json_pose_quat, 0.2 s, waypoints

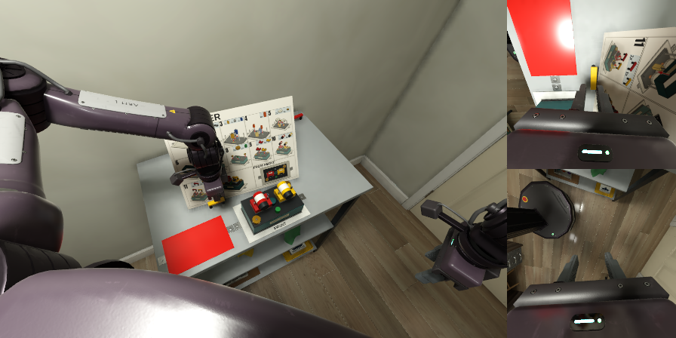R 343 -302 192, 0 0 -100, 90 -44 0, 50. L 425 243 82, 2 1 -100, 80 60 2, 20. Base. Head 17 53. Camera 126 22 690, 57 18 -80, 30 -95 0
{"right": {"position": [0.343, -0.302, 0.192], "rotation": [0.001, -0.849, -0.529, 0.000], "gripper": 0.050}, "left": {"position": [0.425, 0.243, 0.082], "rotation": [0.004, 0.448, 0.894, 0.010], "gripper": 0.020}, "base": [0.000, 0.000, 0.000], "head": [0.303, 0.929]}

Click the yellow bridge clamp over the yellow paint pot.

{"right": {"position": [0.343, -0.302, 0.191]}, "left": {"position": [0.426, 0.250, 0.062], "rotation": [0.000, 0.420, 0.908, 0.001]}}
